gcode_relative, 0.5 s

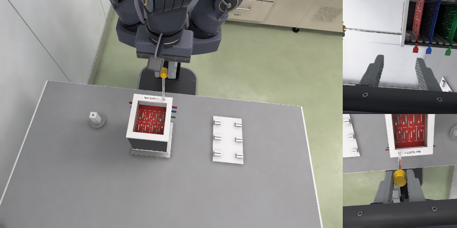R 502 16 1232, 1 0 -100, 0 -100 0, 20. L 388 37 1080, 100 0 0, 0 -1 -100, 50. Base. Camera 795 41 1665, -39 1 -92, -9 99 4

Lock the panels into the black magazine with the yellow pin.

T1 G91 G1 X0.2 Y0.0 Z-74.7 A0.0 B0.0 C0.0 S0.0
